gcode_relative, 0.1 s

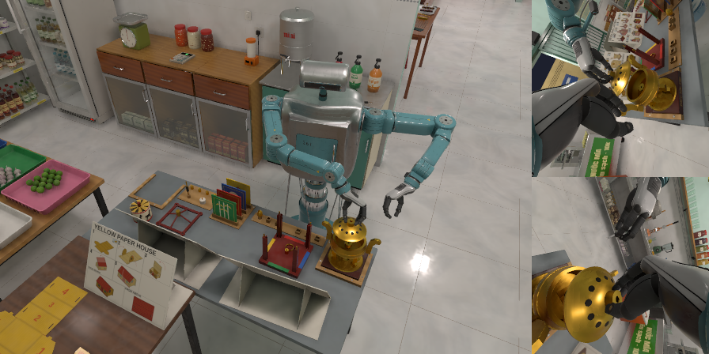R 508 228 268, 38 3 -92, -7 100 0, 24, tips 15 19 125, 21 58 126, 4 58 126. L 409 382 253, 40 6 -91, -53 83 -18, 23, tips 15 -28 125, 21 -65 125, 4 -66 126. Base. Camera 1635 196 1404, -73 -22 -64, -28 96 -1

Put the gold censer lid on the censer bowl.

T1 G91 G1 X-2.2 Y1.4 Z-10.0 A0.0 B0.0 C0.0 S9.0
